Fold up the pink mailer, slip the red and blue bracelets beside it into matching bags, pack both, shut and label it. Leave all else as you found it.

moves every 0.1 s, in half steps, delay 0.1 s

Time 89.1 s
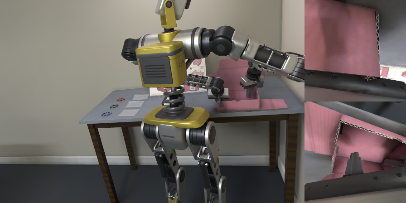C520 R613630556492594533403500475000e628573467 L578638576519571568406494533018e509586579

L496540510511500502491
L496540510511502502492
L496540510511502505492
L496540510511502505492
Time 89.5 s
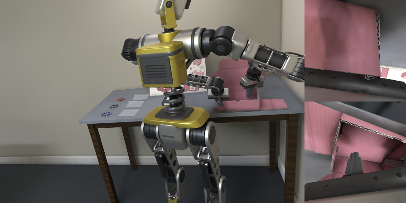C520 R613630556492594533403500475000e628573467 L578638576520571567405496532015e509586580

hold
L496540510513504506493
L496540510513504506494
L496540510515502507494
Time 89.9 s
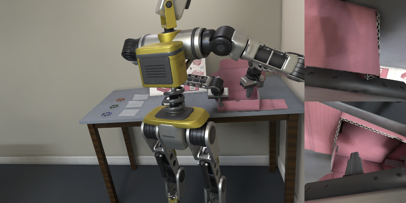C520 R613630556492594533403501475000e628573467 L578638576520572567405497532012e509586580

hold
hold
hold
hold
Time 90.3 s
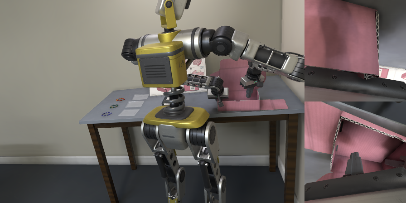C520 R613630556492594533403501475000e628573467 L578638576520572567405497532010e509586580

L496530507512502507500
L494520506509502508500
L492512505505502510500
L490506501504502512500
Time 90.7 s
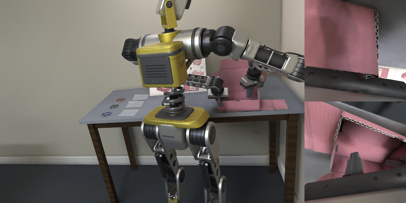C520 R613630556492594533403500475000e628573467 L578638576520572567406496532010e509586580

L490504501
L493504503504500512500
hold
hold
